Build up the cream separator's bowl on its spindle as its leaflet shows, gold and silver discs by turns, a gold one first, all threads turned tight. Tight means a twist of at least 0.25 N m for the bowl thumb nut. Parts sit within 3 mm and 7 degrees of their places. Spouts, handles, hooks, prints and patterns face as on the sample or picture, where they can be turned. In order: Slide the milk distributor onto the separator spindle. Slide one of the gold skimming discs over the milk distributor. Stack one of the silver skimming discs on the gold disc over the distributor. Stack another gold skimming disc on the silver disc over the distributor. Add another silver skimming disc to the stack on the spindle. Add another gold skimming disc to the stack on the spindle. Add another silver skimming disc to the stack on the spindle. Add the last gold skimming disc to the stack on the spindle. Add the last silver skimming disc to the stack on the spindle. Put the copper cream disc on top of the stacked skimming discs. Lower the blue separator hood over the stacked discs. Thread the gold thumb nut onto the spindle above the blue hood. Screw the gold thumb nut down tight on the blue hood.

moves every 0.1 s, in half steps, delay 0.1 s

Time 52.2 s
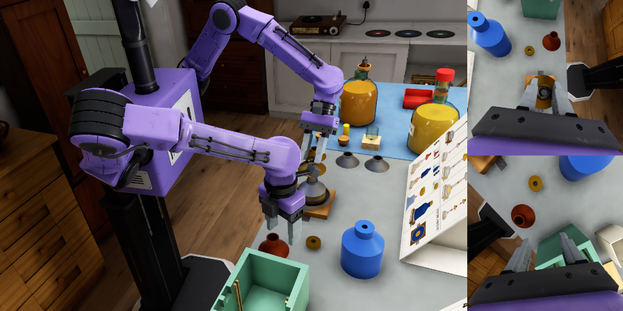C533 R507658399500600500564500423057e435565379 L534653458469584455418500557030e488560516

L498562502
L500564502500500500500
L500554500
L500538500
hold
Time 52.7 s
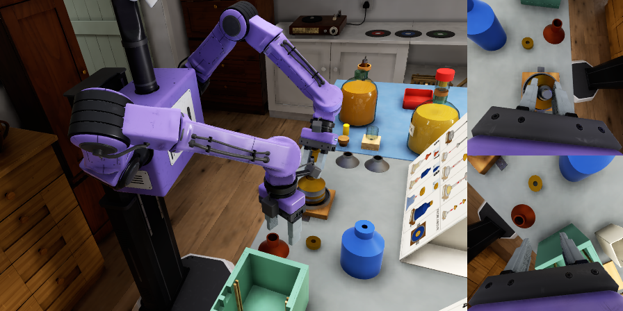C533 R507658399500600500564500423057e435565379 L534665459469584455418500557030e494565515

hold
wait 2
L500500500
hold
L500498500500500500527
L500496500
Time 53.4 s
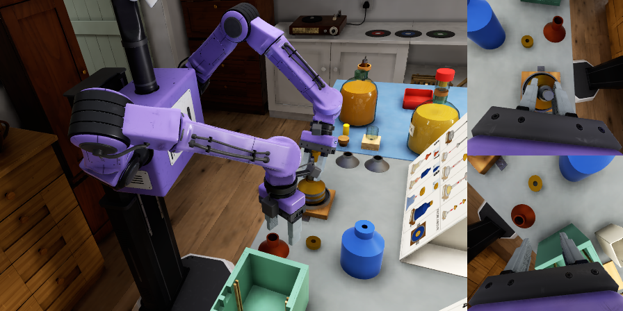C533 R507658399500600500564500423057e435565379 L534667459470584455418500557035e495566515

L506492511500498500500
L519488530500496500500
L536490559500488500500
L554494587500478500500
L564500609500468502500
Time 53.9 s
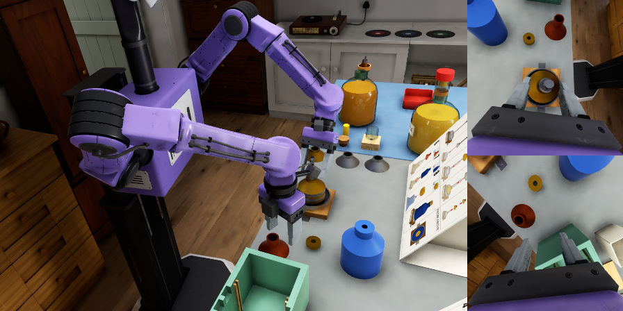C533 R507658399500600500564500423057e435565379 L536665463471584455416500555057e495565518

L569506618500462502500e517494556
L568510620500460500500e517498554
L568512620500460500500e517502552
L571514618500462500500
L575516617500460500500
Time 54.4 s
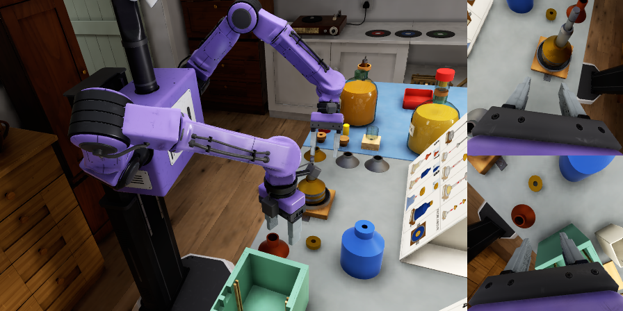C533 R507658399500600500564500423057e435565379 L551666487483584448405500531057e499564530

L579516605502462500500
L579512585502468500500
L571514557502474500500
L562522529500478498500
L551534509500482498500
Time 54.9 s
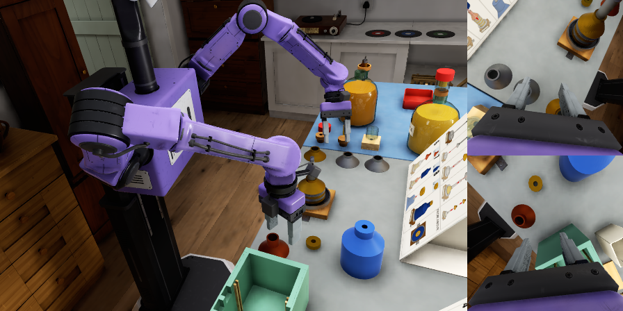C533 R507658400500600500564500423057e435565379 L567669507496584446400499506057e505569539

L543542497500486500500
L534540494500492500500
L521532494
L513520494
hold
